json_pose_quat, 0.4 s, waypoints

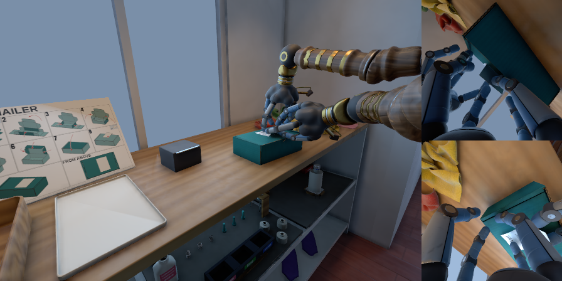R 654 -204 102, 26 -7 -96, -14 98 -11, 112, tips 0 -48 179, 24 -1 181, -2 84 176, -19 0 179. L 560 -120 111, 93 -1 -36, -36 0 -93, 10, tips 0 13 182, 65 0 179, 0 -17 180, -64 0 179. Base. Camera 86 498 305, 81 -50 -30, -54 -84 -6
{"right": {"position": [0.654, -0.204, 0.102], "rotation": [0.126, -0.076, 0.988, -0.045], "gripper": 0.112, "thumb": [0.000, -0.048, 0.179], "index": [0.024, -0.001, 0.181], "middle": [-0.002, 0.084, 0.176], "ring": [-0.019, 0.000, 0.179]}, "left": {"position": [0.560, -0.120, 0.111], "rotation": [0.399, -0.582, 0.583, -0.403], "gripper": 0.010, "thumb": [0.000, 0.013, 0.182], "index": [0.065, 0.000, 0.179], "middle": [0.000, -0.017, 0.180], "ring": [-0.064, 0.000, 0.179]}, "base": [0.000, 0.000, 0.000]}

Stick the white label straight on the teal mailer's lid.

{"right": {"position": [0.654, -0.206, 0.094], "rotation": [0.124, -0.075, 0.987, -0.071], "gripper": 0.114, "thumb": [0.000, -0.047, 0.179], "index": [0.027, -0.001, 0.182], "middle": [-0.002, 0.085, 0.177]}, "left": {"position": [0.560, -0.120, 0.108], "rotation": [0.398, -0.582, 0.584, -0.402], "gripper": 0.033, "thumb": [0.000, 0.031, 0.188], "middle": [0.000, -0.024, 0.179]}}
